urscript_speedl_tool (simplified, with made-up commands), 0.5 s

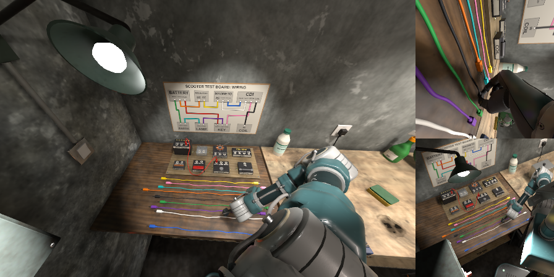R 264 704 317, 72 69 -4, 7 -1 100, 0, tips 15 36 124, 16 59 125, 6 44 73, -10 40 65, -21 39 59. Base. Camera 718, 0 66 75, 100 0 0

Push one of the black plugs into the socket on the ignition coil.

speedl(in_tool([0.000, 0.000, 0.000, 0.00, 0.00, 0.00]), a=5)
rq_move(255)
set_thumb([0.004, 0.031, -0.019])
set_index([0.006, -0.031, -0.021])
set_middle([0.000, 0.000, -0.008])
set_ring([0.000, 0.000, -0.008])
set_little([0.001, -0.001, -0.008])
set_base([0.000, 0.000, 0.000])
